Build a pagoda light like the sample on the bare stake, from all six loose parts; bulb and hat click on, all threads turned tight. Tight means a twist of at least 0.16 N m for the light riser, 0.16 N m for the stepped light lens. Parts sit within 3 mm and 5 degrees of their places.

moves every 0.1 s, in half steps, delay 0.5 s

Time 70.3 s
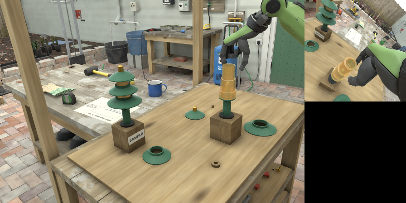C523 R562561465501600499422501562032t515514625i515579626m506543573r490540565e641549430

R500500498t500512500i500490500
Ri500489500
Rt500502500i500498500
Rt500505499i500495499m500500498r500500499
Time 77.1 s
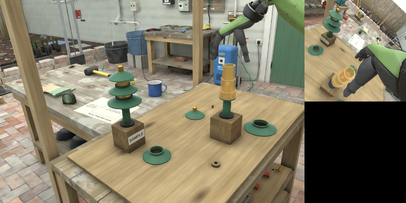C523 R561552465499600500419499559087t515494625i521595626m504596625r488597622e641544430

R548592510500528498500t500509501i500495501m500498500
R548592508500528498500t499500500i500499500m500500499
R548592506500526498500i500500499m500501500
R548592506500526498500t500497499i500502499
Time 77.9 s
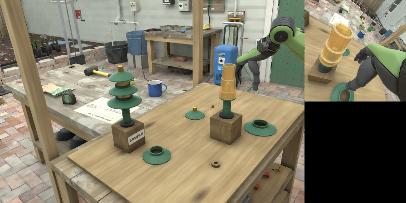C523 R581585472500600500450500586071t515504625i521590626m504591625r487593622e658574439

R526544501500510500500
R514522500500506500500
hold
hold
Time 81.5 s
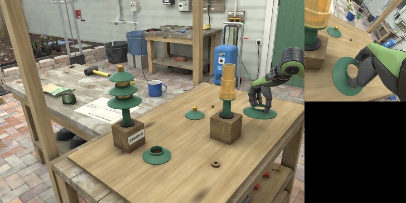C523 R593598474502600501466499594053t515513624i521581625m504581625r488575622e667580442

R482398497498480502500
R474400495498478504500
R466408489498476506500
R453430480498472506500
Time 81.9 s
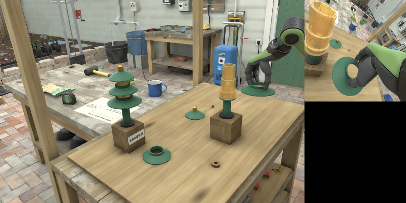C523 R589576474502600502455500589053t515513624i521581625m504581625r488575622e658569442

R437454474500470504500
R421480463500468504500
R415500459500468502500
R427514464502470498500
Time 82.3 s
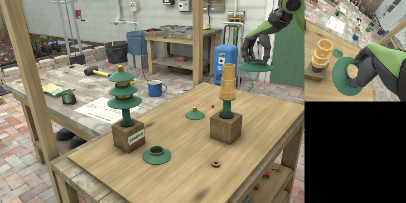C523 R583552473499600500440500580053t515513624i521581625m504581625r488575622e649555440

R447522474502476496500
R470530487
R488532496500500500500
R498522500
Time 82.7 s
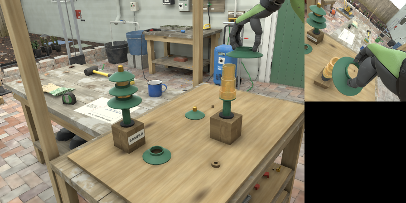C523 R569546467498600499425499566053t515513624i521581625m504581625r488575622e641544432

hold
hold
hold
hold
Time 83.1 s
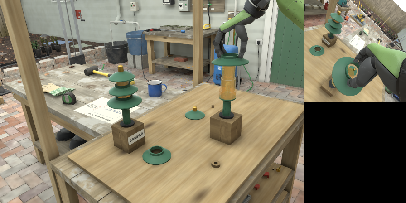C523 R560552462500600500417500555053t515513624i521581625m504581625r488575622e639541428

hold
hold
hold
R502504498504496500500
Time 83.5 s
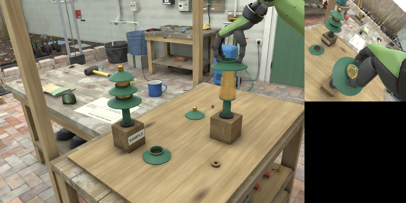C523 R560553463500600500417500556053t515513624i521581625m504581625r488575622e639542428

R502514496510492498500
R500530496510494498500
R500544496
R500546498502504500500
R500540500
R500522500500502500500
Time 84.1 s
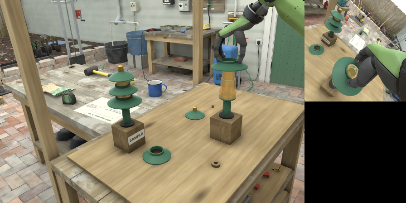C523 R560554462500600504415498553053t515513624i521581625m504581625r488575622e640545428

hold
hold
hold
R500504498
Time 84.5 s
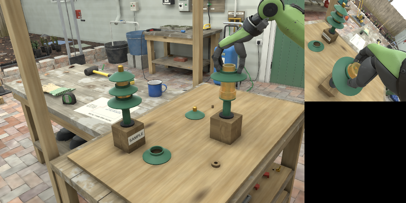C523 R560565462501600506416497554053t515513624i521581625m504581625r488575622e641552428

R500508498
R500510498
R502510500t502518498
R502510500500502500500
R500510500
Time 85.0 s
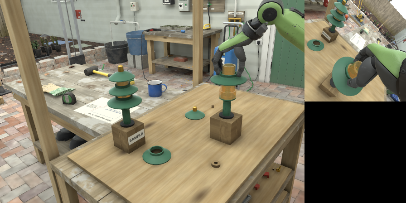C523 R560565462501600506416497555053t515513624i521581625m504581625r488575622e641553428

R500510500
R500510498
R500510498
R500510500
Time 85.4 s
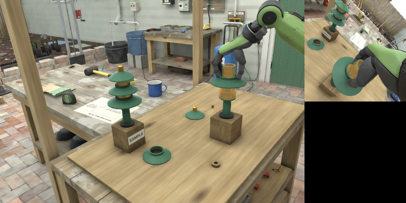C523 R560567462501600506417497555053t516513624i521581625m504581625r488575622e642555428

R500510500500502502500
R502510500
R502508500
R500508500500500500500t500517497
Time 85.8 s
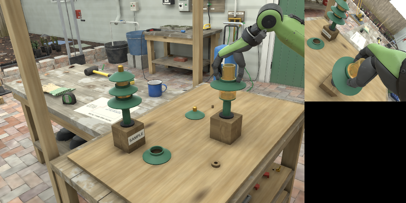C523 R560570462501600506417498556053t516513625i521581625m504581625r488575622e642556428

R500510500
R500510498
R500510498500500500500
R500510500
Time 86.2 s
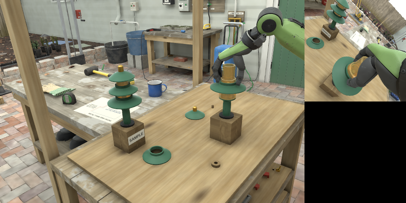C523 R560572462501600507418497556053t516513625i521581625m504581625r488575622e643558428

R500510500
R500508500500502500500
R502506500
hold
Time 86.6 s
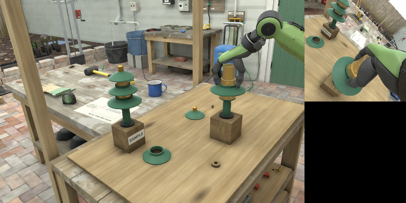C523 R560575462501600507418497557053t516513624i521581625m504581625r488575622e643559428

R500498500
hold
Rt499513499i500493500m501494499
R500500498t500504500i500498500m500498500
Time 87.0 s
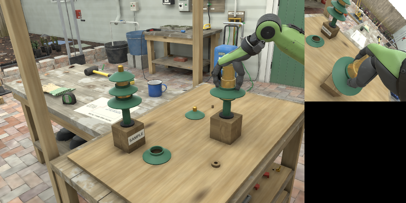C523 R560577462501600506418497557053t516513624i521581625m504581625r488575622e644560428

Rt500499500i500501500m500501500r500501500
Rt501498500i500502500m500502500r500503500
Rt500497500i500503500m500504500r500504500
Rt500496500i500504500m500504500r500505500
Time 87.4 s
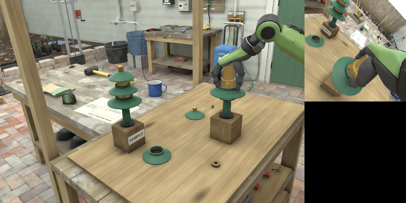C523 R560576462501600506418497557053t516513624i521581625m504581625r488575622e644560428

Rt500496500r500509500
hold
Rt500499500
hold
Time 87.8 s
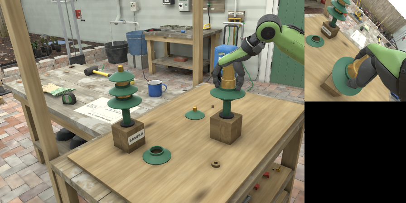C523 R560576462501600506418497557058t516511624i521583625m504583626r488578622e644560428

Rt499500500
hold
hold
R500474500500498500500t500497500i500503500m500503500r500503500
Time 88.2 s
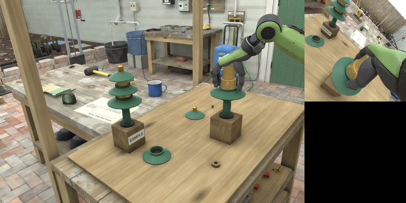C523 R560576462501600506418497557064t515507624i521586625m504586626r488587622e644560428

R500448500500496500500
R502422500500492500500
R502408498500490500500t500501500i500499500m500499500r500499500
R500416496500490500500t500501500r500499500
R496436490500490502500
R485466466502488504500
R476494441502488506500
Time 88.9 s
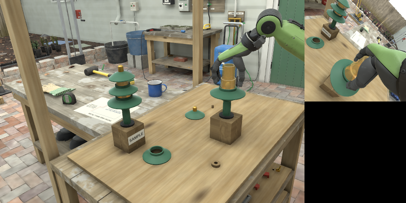C523 R560569462501600506417497555069t515505624i521589625m504589626r487589622e642554428

R476524421498490502500
R483546413494492498500
R493558418492496496500
R500560426492498496500
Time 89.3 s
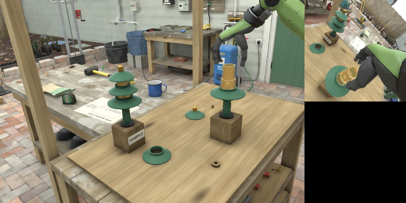C523 R559553460499600507413496549067t515505624i521588625m504588626r488588622e639545427

R502550444494500498500
R501534462494500498500
R501516480
R500506492
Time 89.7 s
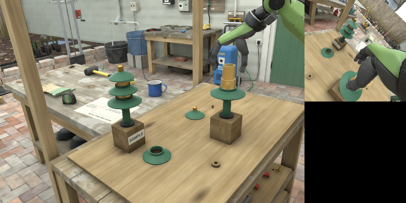C523 R554559443498600505410496543067t515505624i521588625m504588626r488588622e637554419

hold
hold
hold
hold
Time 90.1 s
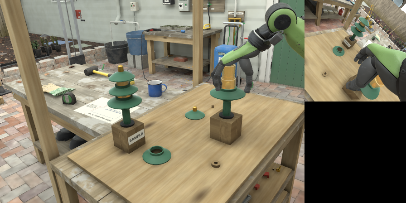C523 R555569432500600500409500542067t515505624i521588625m504588626r488588622e638560415

B503500500
B512500501
B524500503
B536500506
B547500507
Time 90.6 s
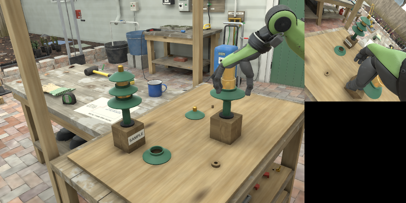C523 R555569432500600500409500542067t515505624i521588625m504588626r488588622e638560415

B555500508
B560501509
B563501510
B563501509
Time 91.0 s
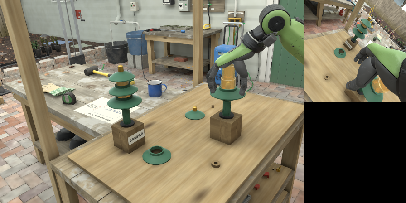C523 R542569430500600500409500541067t515505624i521588625m504588626r488588622e628560414

B560500507
R502498500 B555500507
B548500507
B537500507
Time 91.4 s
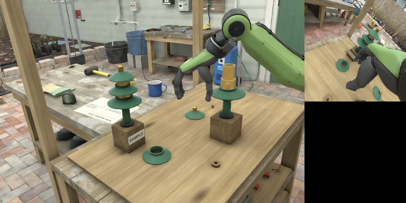C523 R513569423500600500408500539067t515505624i521588625m504588626r488588622e601560410

B525500504
B513500502
hold
hold
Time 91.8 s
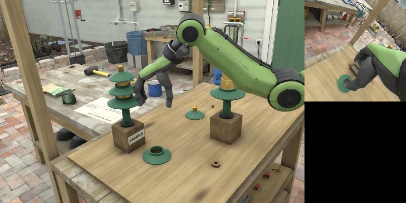C523 R491569419500600500407500537067t515505624i521588625m504588626r488588622e575560406

hold
hold
R498504500
R504518508500504500500
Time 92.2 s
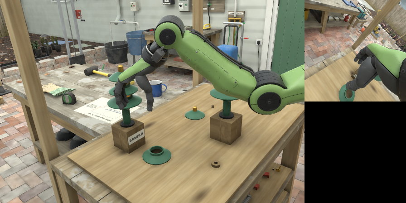C523 R483569417500600500407500536067t515505624i521588625m504588626r488588622e568560405

R509536518500508500500
R515560528500512500500
R519576535500514498500
R521584539500516498500
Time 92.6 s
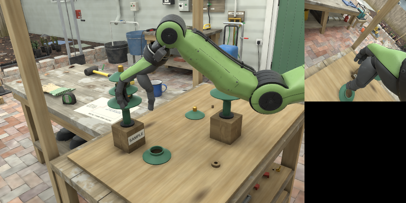C523 R484569417500600500407500536067t515505624i521588625m504588626r488588622e568560405

R521584541500518500500
R523584545500518502500
R521584545500516502500
R519580545500516500500
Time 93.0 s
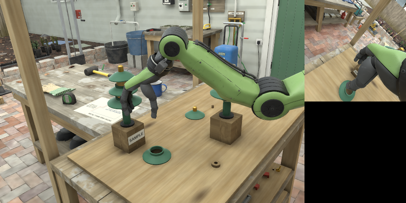C523 R487581422501600500410501544067t515505624i521588625m504588626r488588622e572569408

R517572541500514500500
R513554532500510500500
R509536522500506502500
R506518510
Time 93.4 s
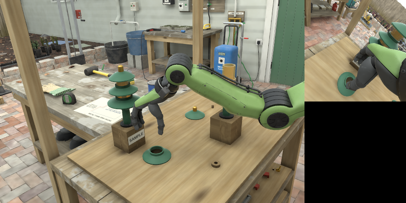C523 R491600431500600500417500555067t515505624i521588625m504588626r488588622e580579413

R502504502500500500500
R500498500
R500498500500500500500
R502504500t500504500i500497500m500497500r500496500
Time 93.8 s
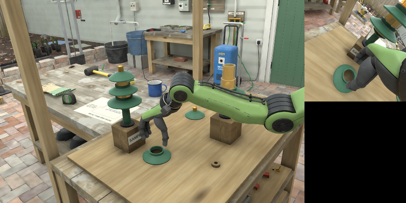C523 R494612439500600500422500562067t515505624i521588625m504588626r488588622e585583416

R502520500t500505500m500499499
R502536498500498500500t500503500i500497500m500497500r500498500
R500540498t500505500i500497500m500498500r500499500
R500534498500498500500t499500500i500499500
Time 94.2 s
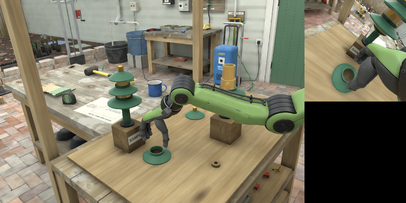C523 R494613439500600500422500562067t515505624i521588625m504588626r488588622e585583417

R502520498t500499500
Rt500498500i500501500
hold
Rt500504500i500496500m500496500r500496500
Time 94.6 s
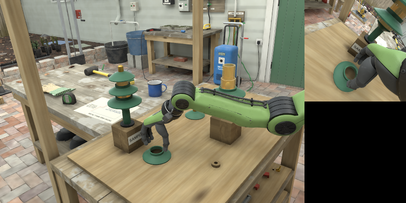C523 R495620439500600500421500562058t515511624i521584625m504584625r488585622e587585416

Rt500510500i500495500m500495500r500490500
Rt500505500i500495500m500495500r500495500
Rt500504500i500495500m500495500r500495500
Rt500499500i500495500m500499500r500497500
Rt500502500i500499500r500496500
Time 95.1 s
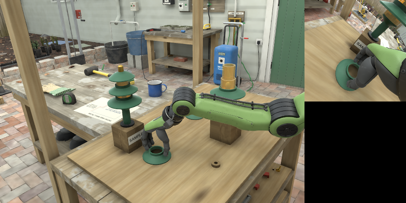C523 R495622439500600500421500561060t515509624i521584625m504584625r488585622e587586416

Rt501510499i500497500m500499500
R500500500t501517497i500494499m500496499
Rt501518497i499492499m500495499
Rt501518497i499489498m500492498r500498500
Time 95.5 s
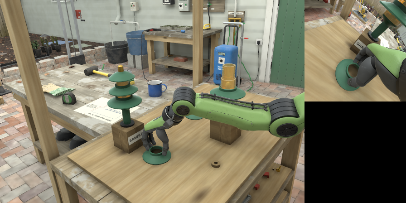C523 R495621439500600500421500561049t515515625i521578625m504579626r488577622e587586416

Ri499488498
Rt501516497
Rt501517497m501493499
hold
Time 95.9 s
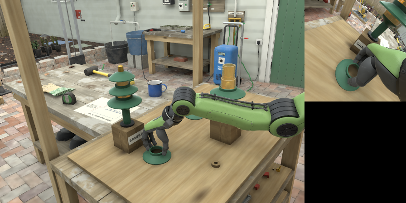C523 R495621439500600500421500561046t515517624i521578625m504579625r488574622e587586416

hold
R498502498
hold
hold
R498480498
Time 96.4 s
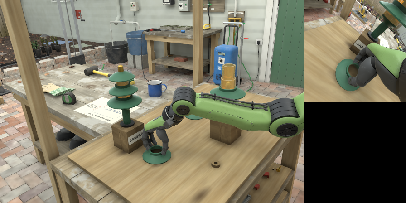C523 R495621439500600500421500561045t515517624i521577625m504578625r488572622e587586416

R498456496500502500500
R495430484500498500500
R495416470500492498500
R491408458502486498500
R487410454500484498500
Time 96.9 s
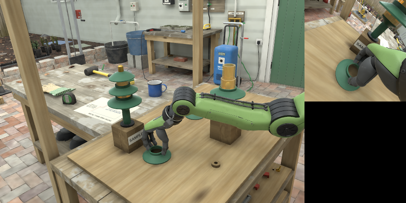C523 R495619439500600500421500561045t515517624i521577625m504578625r488572622e587586416

R486412450500484498500
R486414448500482500500
R488414448500482500500
R488412448498482500500
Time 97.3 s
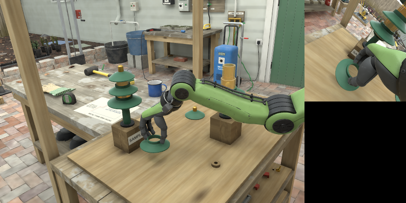C523 R493601432501600501417500556045t515517624i521577625m504578625r488572622e583581415

R488412446498482500500
R490414446498482500500
R490414448498480500500
R492412446500480500500
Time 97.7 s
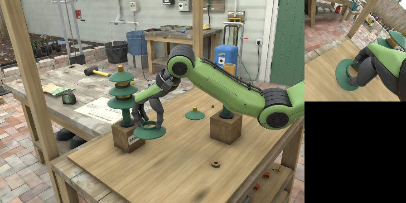C523 R491584422501600501411501546045t515517624i521577625m504578625r488572622e575573409

R494412446500480500500
R494414446498482500500
R494418448498482502500
R496424452500482502500
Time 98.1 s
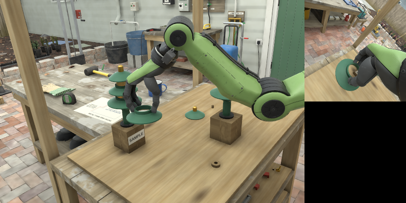C523 R488565411501600500406501533045t515517624i521577625m504578625r488572622e568562403

R497442464500486502500
R499460476500492502500
R498482486500496500500
hold
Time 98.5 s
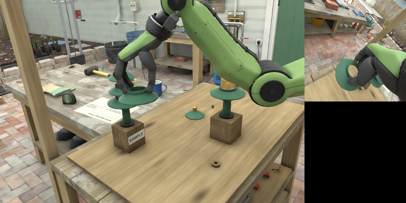C523 R486547399501600500402501519045t515517624i521577625m504578625r488572622e563548396

R500500500
hold
hold
hold
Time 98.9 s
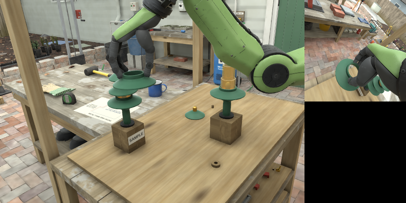C523 R486537394500600500401500511045t515517624i521577625m504578625r488572622e561540392

B498500497
B493500487
R502498500 B485500471
R506496504 B477501456
B471502443
B467502435
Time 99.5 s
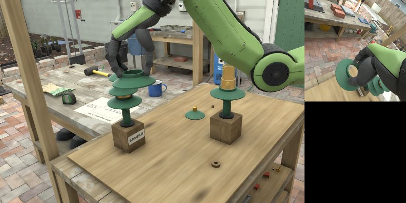C523 R486537394500600500401500512045t515517624i521577625m504578625r488572622e562540393

R502496500 B464502431
B462502429
R502498498 B463503429
B466502433
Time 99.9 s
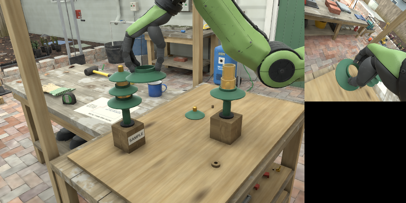C523 R499538412500600500402500521045t515517624i521577625m504578625r488572622e577540405

B470502442
B475501453
B481501466
R496500498 B489501481
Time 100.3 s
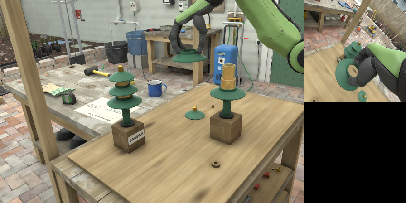C523 R533537446500600500409500541045t515517624i521577625m504578625r488572622e608540423

hold
R494504498
hold
hold
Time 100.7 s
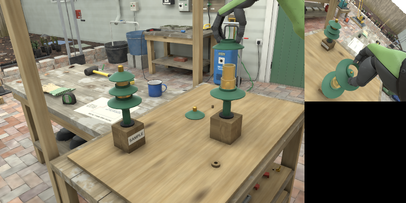C523 R564537467500600500417500556045t515517624i521577625m504578625r488572622e632540431

hold
hold
hold
R484516489500498500500 B500500500
